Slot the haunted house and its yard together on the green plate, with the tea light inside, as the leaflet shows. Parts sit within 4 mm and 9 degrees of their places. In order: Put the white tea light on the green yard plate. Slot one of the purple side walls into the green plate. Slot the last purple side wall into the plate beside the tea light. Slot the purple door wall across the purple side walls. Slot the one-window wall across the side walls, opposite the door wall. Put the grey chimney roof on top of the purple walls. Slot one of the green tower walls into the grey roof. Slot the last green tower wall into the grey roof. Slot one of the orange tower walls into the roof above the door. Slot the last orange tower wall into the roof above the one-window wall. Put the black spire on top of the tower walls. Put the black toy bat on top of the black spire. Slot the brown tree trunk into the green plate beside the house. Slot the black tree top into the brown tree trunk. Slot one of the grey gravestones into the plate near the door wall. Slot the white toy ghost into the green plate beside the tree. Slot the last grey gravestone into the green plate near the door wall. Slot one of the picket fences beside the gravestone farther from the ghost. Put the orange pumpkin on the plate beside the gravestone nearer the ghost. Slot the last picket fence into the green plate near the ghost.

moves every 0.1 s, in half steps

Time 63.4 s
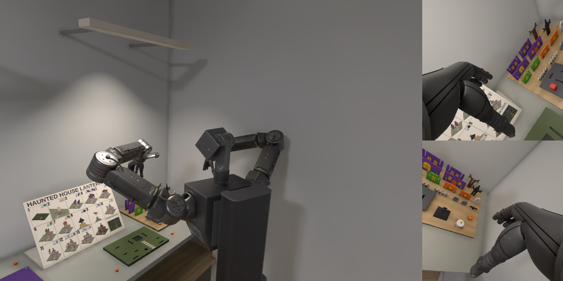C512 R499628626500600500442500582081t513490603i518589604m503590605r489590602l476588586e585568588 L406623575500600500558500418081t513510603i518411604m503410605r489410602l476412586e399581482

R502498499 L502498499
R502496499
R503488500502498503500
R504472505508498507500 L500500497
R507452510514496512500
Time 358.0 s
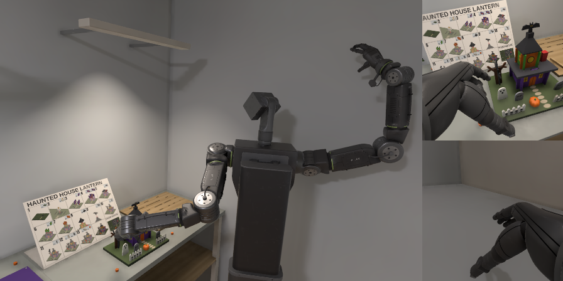C512 R651464545484506598455411498081t513490603i518589604m503590605r489590602l476588586e679554511 L417666505523584549587505452061t513510603i513411604m506463562r492466555l482467550e497613479

hold
L498500503
hold
hold
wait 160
done
